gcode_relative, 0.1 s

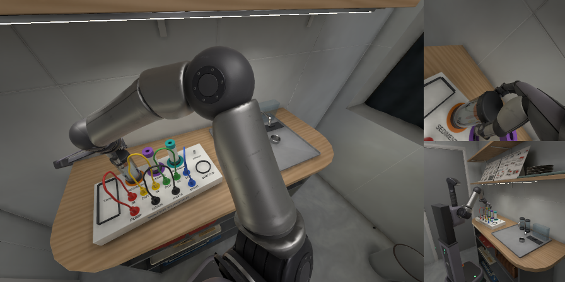R 543 -30 1032, -1 0 -100, 97 -26 -1, 62, tips 12 3 104, 20 77 105, 5 78 106, -8 36 48. Base. Head -43 45. Camera 111 -55 1411, 52 -48 -70, -68 -74 0

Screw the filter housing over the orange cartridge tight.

G91 G1 X-0.1 Y1.0 Z-0.3 A0.3 B-0.1 C11.0 S64.9
